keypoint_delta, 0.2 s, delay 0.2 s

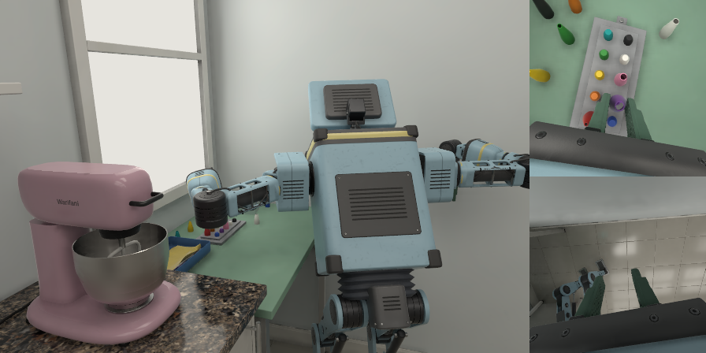R 745 493 1540, 0 100 -1, 98 0 -19, 42. L -196 527 1467, 15 90 40, 94 -1 -35, 25. Base. Camera 609, -1 24 97, 100 3 0

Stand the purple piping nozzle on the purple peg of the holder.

R500500500500499501500499501 L503524499495501501503501498
